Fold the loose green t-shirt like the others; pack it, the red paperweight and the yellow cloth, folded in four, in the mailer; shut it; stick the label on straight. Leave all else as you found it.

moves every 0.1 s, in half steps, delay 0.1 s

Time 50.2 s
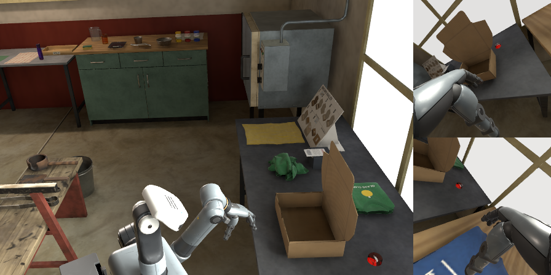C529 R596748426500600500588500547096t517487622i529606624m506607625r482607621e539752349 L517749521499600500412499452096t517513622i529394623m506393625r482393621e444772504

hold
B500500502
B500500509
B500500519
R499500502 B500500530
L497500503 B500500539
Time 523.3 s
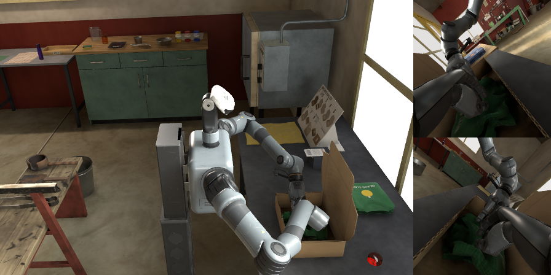C529 R588786569500596527501473596003t518539622i524557624m506558624r486560621e537724463 L585786589500596474500526596006t517464623i525441625m506441624r486440621e538723695

R500534504 L502530496
R498528504 L500524496
R498522504t500499501 L499516497m500499501
R498514504 L499508497
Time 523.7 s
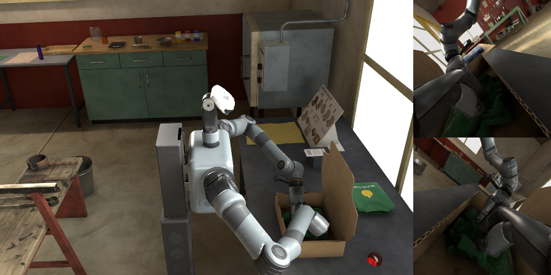C529 R588793570500596528501472596007t517535623i525559625m506557624r486560621e538729465 L585793588500596473500527596007t517465624i525441624m506442624r486442621e538728693

Rm500503501 Lt500501500
Lr500498500
Lm500498500
Rm500504502
Lt500502500r500497501
R499500502 Lm500497501
Lr500497501
R499498502t499499500m500503500
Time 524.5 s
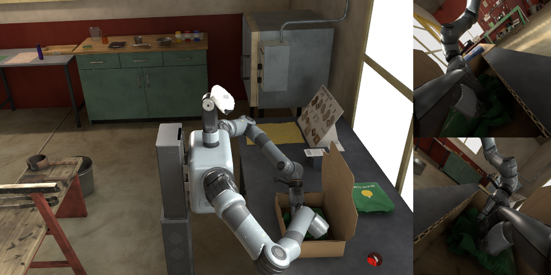C529 R588794570500596529501471596008t517535624i525559625m506559625r486560621e538730465 L585793588500596473500527596008t517465623i525441624m506441625r486441621e538728693

L499500497500502500500
R498500504 Lt500502501
hold
Rt500499500
hold
Lr500498500
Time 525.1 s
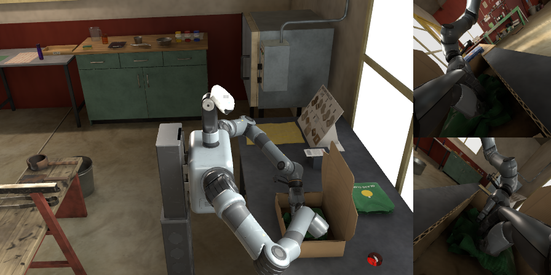C529 R588794570500596529501471596008t516534623i525559625m506559625r486560621e538730465 L585793588500596472501528596008t517465624i525441624m506441625r486441621e538728693

hold
R499500502497500501500
R498498499496500500500 L500498500504500502500
R497500497494500499500 L500500504506500501500
R499500493491498500500m500503500 L501500507509502500500
R498500490491498500500t501499500 L500502509509502500500m500499500
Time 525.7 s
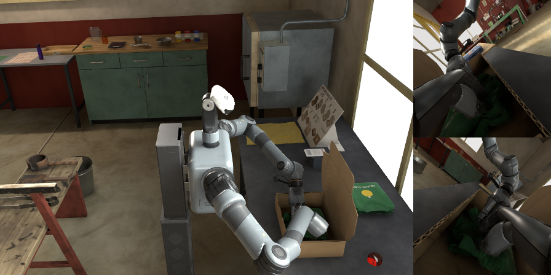C529 R588794569500597526501474597009t516534623i525559625m506561625r486560621e538729465 L585793589500597475500525597009t517465624i525441624m506440625r486439621e538727693

R500502489491500500500m500500499 L500502511509500500500r500501500
R500502489491500500500m500498500 L499502513508500501500t499503501m500501500r500502500
R500502489491500500500m500497500 L501502513508500501500
R499502488491500500500 L501504512509500500500
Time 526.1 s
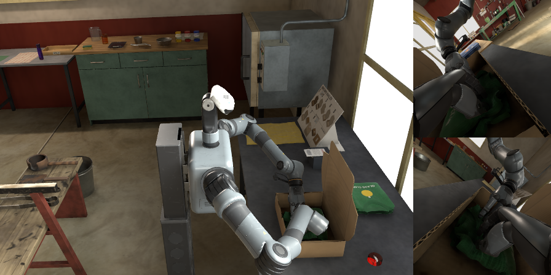C529 R588794566500598519501481598009t518534623i525559625m506561625r486560621e539727465 L585793591500598481501519598009t517466624i525441624m506440625r486439621e539725694

R499502488491500500500r500499499 L501504512509500500500m500501499
R500502489491500500500t499499501 L501502513509500500500t500502500m500502499r500502499
R500502489491500500500 L501502513508500501500
R500502489491500500500 L499502513508500501500
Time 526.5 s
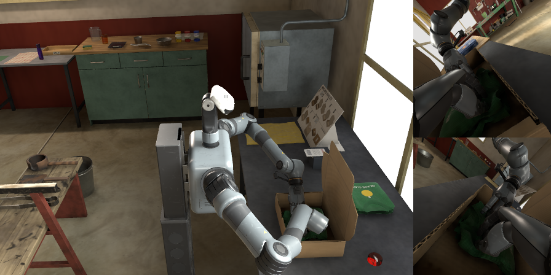C529 R588794564500599513501487599009t517534624i525559625m506560625r486560621e539726464 L585794594500599487501513599008t517466624i525441624m506441624r486439621e540724694

R499502488491500500500 L499504513509500500500r500502499
R499502488491500500500t500501500 L500502511509500500500
R500502491491500500500 L501502512509498500500r500502499
R500502491491500500500t500501499 L501502512508500501500
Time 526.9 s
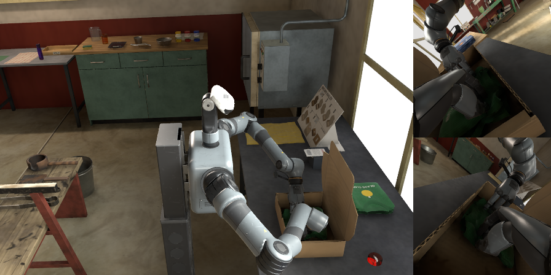C529 R588795561500600507501493600009t517534624i525559625m506559625r486559621e539724464 L585794596500600493501507600009t517466624i525441624m506441624r486440621e540723694

R501502494 L500502509506500501500r500502500
R502500496497500501500 L499502506
hold
R500500500 Lr500501500
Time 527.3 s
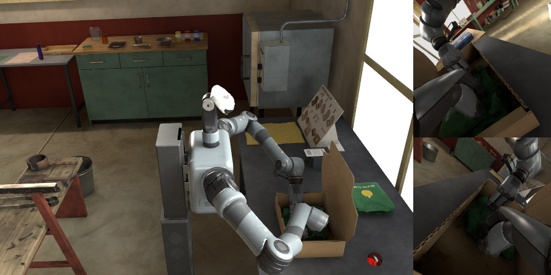C529 R588795559499600503501497600008t517535623i525559625m506559625r486559620e540723464 L585794598500600497501503600009t517466624i525441624m506441624r486441621e540722694

Li500500501m500500501
Lt500501500
hold
Lm500499500
R500492500 Lr500500499
R501484498501500498500
R504472495 Li500499499
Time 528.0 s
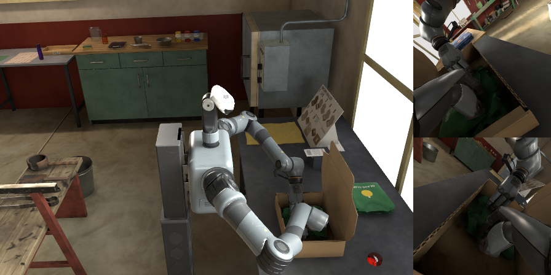C529 R588795559499600503501497600008t517535623i525559625m506559625r486559620e540723464 L585794598500600497501503600009t517466623i525441625m506441625r486441621e540722694

R507462494503500499500
R512458497504500495500 Lr500500501
R516460503504500491500
R516460507502500490500
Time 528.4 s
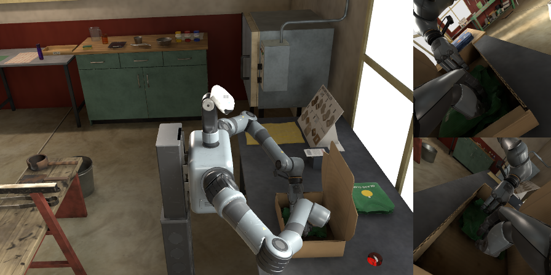C529 R589787559502600505501495600008t517535623i525559625m506559625r486559620e539720463 L585794598500600497501503600009t517466623i525440624m506441625r486441621e540722694

R517462510500500489500
R516470507500500491500
R513476506501500492500
R507486503 Lt501501501
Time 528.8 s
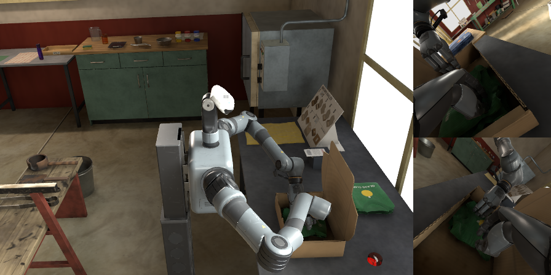C529 R593780560509599506500494600008t517535623i525559625m506559625r486559620e539717462 L585794598500600497501503600009t517466623i525440624m506441625r486440621e540722694

Li500500501
Li500501501
Lr500500499
Lt500501500
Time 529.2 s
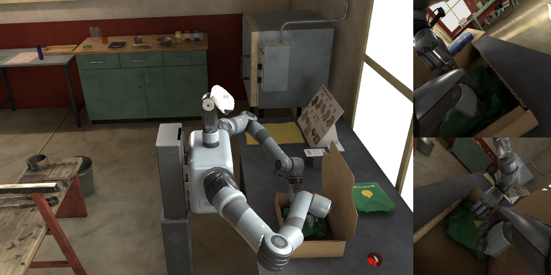C529 R594778561511599507500493600008t517535623i525559625m506559625r486559620e539717462 L585794598500600497501503600009t517466624i525441625m506441625r486441621e540722694

hold
hold
Li500500499
Lt499501500
Lr500501501
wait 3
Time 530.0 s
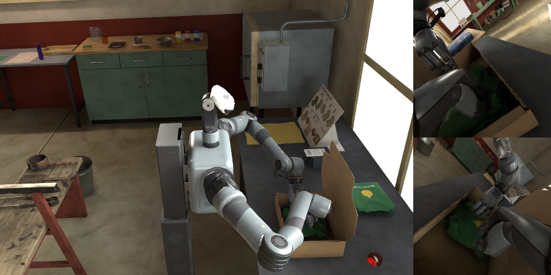C529 R594778561511599507500493600008t517535623i525559625m506559625r486559620e539717462 L585794598500600497501503600009t517466624i525441624m506441625r486441621e540722694

hold
hold
Lm500501500r500500499
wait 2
Lt500501500
R501500503
R505504504 Lm500499500
R508510506499500497500 Li500500501
R513516510500500496500
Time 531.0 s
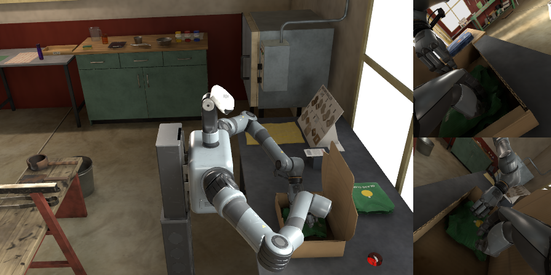C529 R595778561511599507500493600008t517535623i525559625m506559625r486559620e539717463 L585794598500600497501503600009t517466623i525441624m506441624r486441621e540722694

R516520514501500494500
R516520514501500494500
R514520513 Lm500500501
R513522510500500496500 Lt501501501r500500501
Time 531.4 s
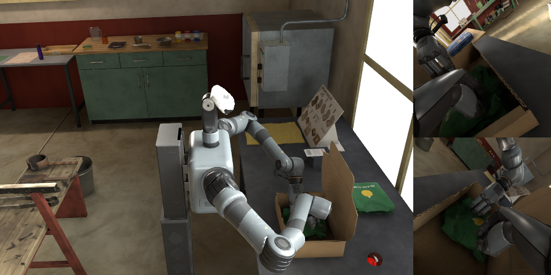C529 R598782564515599507500493600008t517535623i525559625m506559625r486559620e541721465 L585794598500600497501503600009t517466623i525441625m506441624r486441621e540722694

R513524510
R510526507 Li500499499
R509528504501500498500 Lt500501500
R507528503
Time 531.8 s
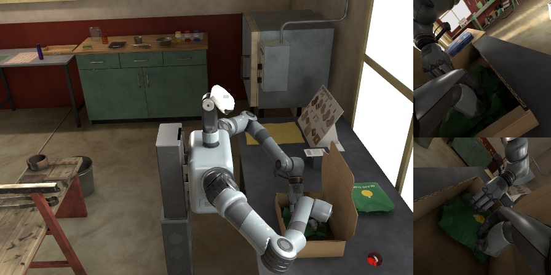C529 R601788565517598506499494600008t517535623i525559625m506559625r486559620e543724467 L585794598500600497501503600008t517466624i525441625m506441625r486440622e540722694

R505526502 Lr500500499
R505520502
R504514502
Ri500500499
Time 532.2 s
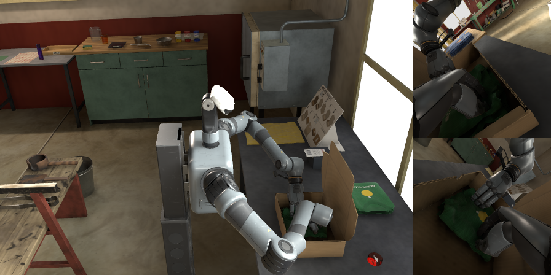C529 R602793566517598507499493600008t517535623i525559625m506559625r486559620e544728469 L585794598500600497501503600009t517466624i525440624m506441625r486440621e540722694

Lm500500499
Lt499501500
Li500500501
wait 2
R502502501
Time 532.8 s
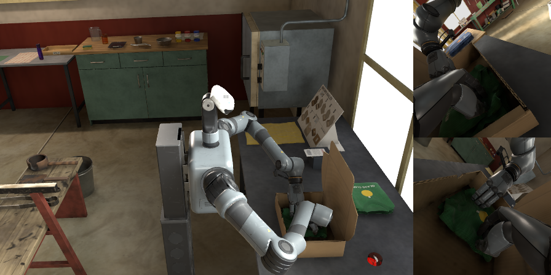C529 R602793566517598507499493600008t517535623i525559624m506559625r486559620e544728469 L585794598500600497501503600009t517466623i525441625m506441624r486440621e540722694

Lm500500501r500500501
Ri500500501 Li500501500
R500502500
Lt500501500
Li500500499
Ri500501500 Lr500501499
hold
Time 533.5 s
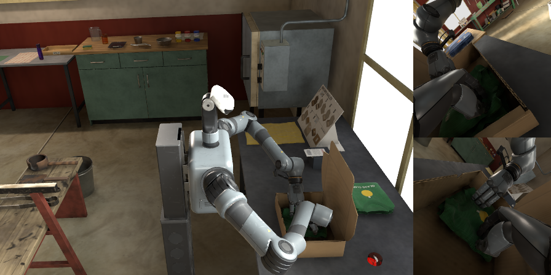C529 R602793566517598507499493600008t517535623i525559625m506559625r486559620e544728469 L585794598500600497501503600008t517466623i525441625m506441625r486440622e540722694

hold
hold
R504502500 Lt501501501
R507502499 Li500500501
R511502500
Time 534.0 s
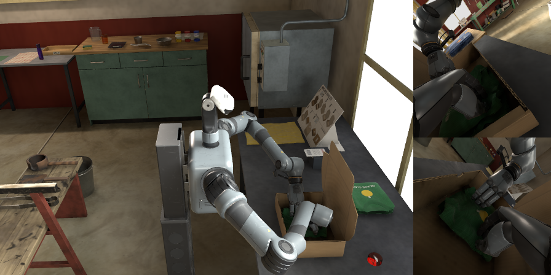C529 R602794566517598507499493600008t517535623i525560625m506559625r486559620e544728469 L585794598500600497501503600009t517466624i525441624m506441625r486441621e540722694

R513500499i500500499 Lr500499500
R513500499 Lt500501500
R514502498 Li500499500
R512502499
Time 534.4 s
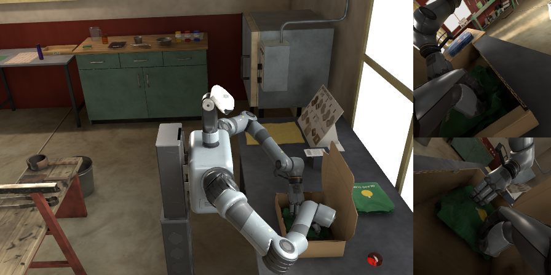C529 R605794566517598507499493600008t517535623i525560624m506559625r486559620e545728470 L585794598500600497501503600008t517466624i525441625m506441625r486440621e540722694

R512500499i500501500r500498501
R513500499t501504499i500499500m500498499r500496500 Lr500501500
R514502498t501509498i500496499m500497499
R512502499t501511497i500495499m500497499 Li500500499
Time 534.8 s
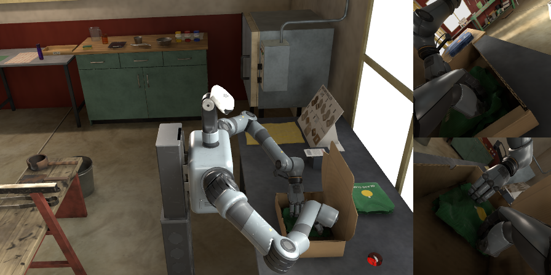C529 R608794565517598507499493600004t517538622i525559624m506558624r487556621e546728471 L585794598500600497501503600009t517466624i525441625m506441625r486440621e540722694

R507500499r500498500 Lt499501500m500500499
R504500500t500502499
R502500501t500498501i500500501r500498500
Rt499496501i500501500
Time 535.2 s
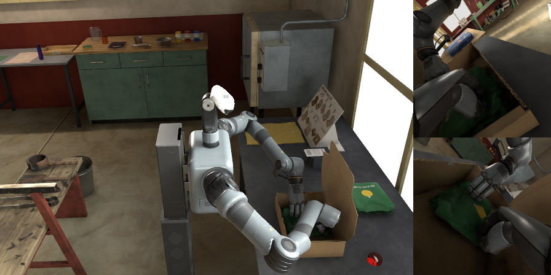C529 R609794565517598507499493600000t518542622i524556624m506556624r487554621e547728471 L585794598500600497501503600009t516466624i525441624m506441624r486440621e540722694

Rt499496501i500501500 Li500500501m500500501
R500498500t499496501r500499500
R498490499i500502501m500500501 L501494498
R496480498t500498501 L501484498
R492466494t500498501 L498470499t500501500
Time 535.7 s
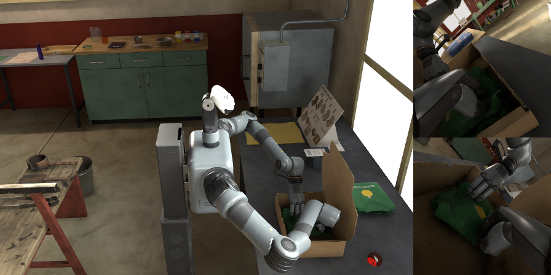C529 R608792565517598507499493600002t517539622i524558624m506556624r487553621e547728471 L585793598500600497501503600009t516466624i525441625m506441625r486441621e540722694

R487458490500502500500 L498462499
R481456485502506501500t500497501i500501500m500503500r499507500 L495460502498496499500t501500500
R476458480503508503500 L494460504496490500500t500499500
R474462480503510503500 L491462505493488501500t500499500
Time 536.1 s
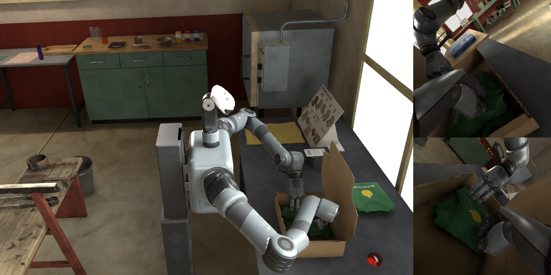C529 R606784563517598507502492600006t517536624i525559624m506558624r487556621e544724467 L585785598500600496499504600009t517466624i525441625m506441625r486441621e539718696

R472464479504510502500 L490462507492490499500
R473464477504510502500t500499500 L490464509494490499500
R473464477504508502500 L492462508494490499500
R473464477503508503500 L493462506494490499500
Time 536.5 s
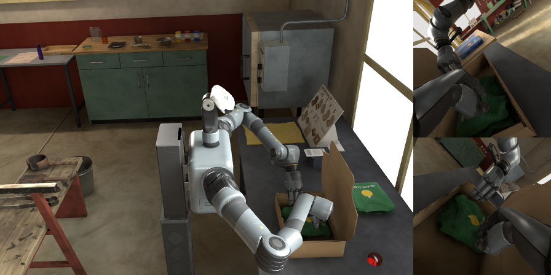C529 R600775558517598509510490599008t517535624i525559624m506559624r486560621e537717461 L583777600501600491491509599009t517466624i525441625m506441625r486441621e534713699

R474466480503508503500 L493464506494490499500
R479470482504508502500 L493472506496492500500
R486480487502506501500 L493480506497496501500
R494490495 L497490503497498501500
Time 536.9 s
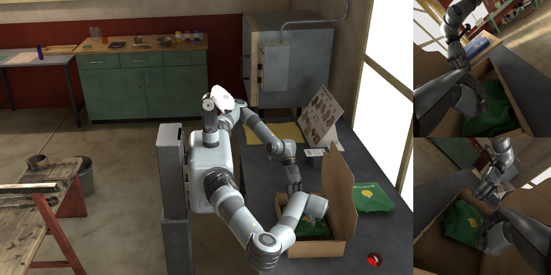C529 R595769553516598510516487598008t517534624i525559624m506559624r486560621e530710457 L581770601502599487484513598008t517466624i525441625m506441625r486441621e529708702

R498498499
hold
R500500500
R499498497t500497500i500503500m500503500r500502500
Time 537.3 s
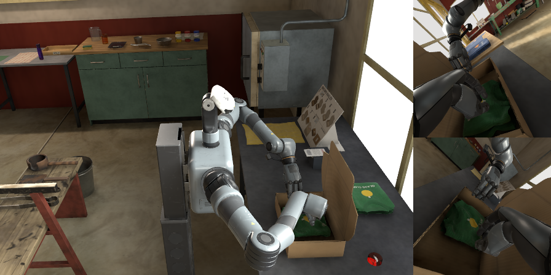C529 R594768553516598510517487598009t517534624i525559624m506559624r486560621e528708456 L581769601502599486484514598008t517466624i525441625m506441625r486441621e528707702

R499496482500502500500t500492500i501508500m500508500r499508500
R500496461502504501500t500487500i501513500m500513500r499513500
R499494438502506501500t500483500i502516500m500516500r499511500
R498492420500508500500t500482500i502517500m500517500r499513501
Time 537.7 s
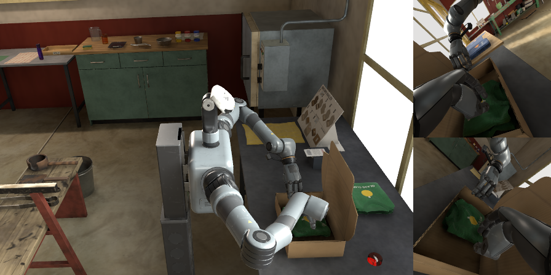C529 R594767547516598511519487597028t517525624i526569624m506570624r485570621e525705455 L581769601502599486484514598008t517466624i525441625m506441625r486441621e528707702

R501492415500508500500t500482499i502517500m500517500r499515501
R506494413502508501500t500483500i502516500m500516500r499516501
R514500414502508501500t500489500r499514499
R519504414500506500500
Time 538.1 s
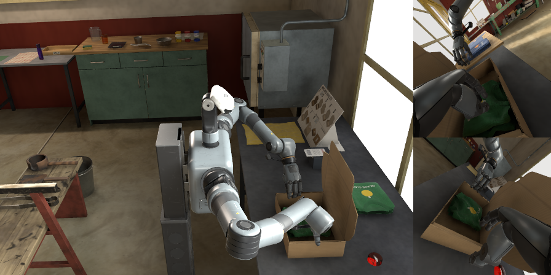C529 R595766529517598511525485596072t517503624i528591625m506591625r484588622e514694453 L581769601502599486484514598008t517466624i525441625m506441625r486441621e528707702

R522508416500504500500
R524510417500504500500
R533512421499504502500
R544516425e519522497
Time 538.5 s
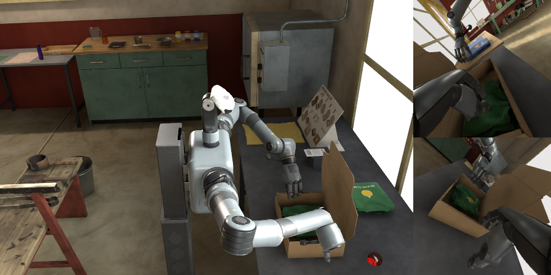C529 R601768508517598510529485595078t517499624i528594624m506594625r483594621e511691453 L581769601502599486484514598008t517466624i525441625m506441625r486441621e528707702

R557520440500500500500e534542498
R567524453498498499500
R557524466498496499500
R540516478
